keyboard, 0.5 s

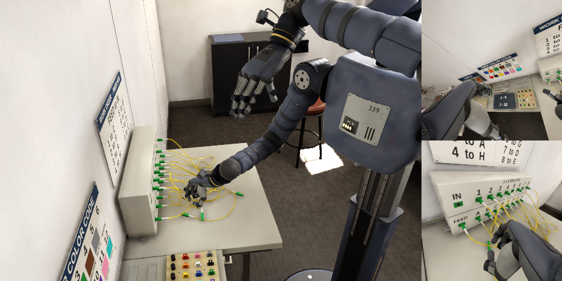R -107 798 846, -34 90 -27, -62 0 78, 7, tips 17 31 106, 18 63 108, 7 44 74, -10 40 66, -21 39 59. L 89 316 658, 0 100 0, 84 0 54, 96, tips 15 12 123, 21 -106 124, 4 -106 125, -13 -107 122, -28 -104 102. Base. Camera 1787, -2 53 85, 100 5 0

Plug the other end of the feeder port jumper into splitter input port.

R> d17 f1 w8 q16
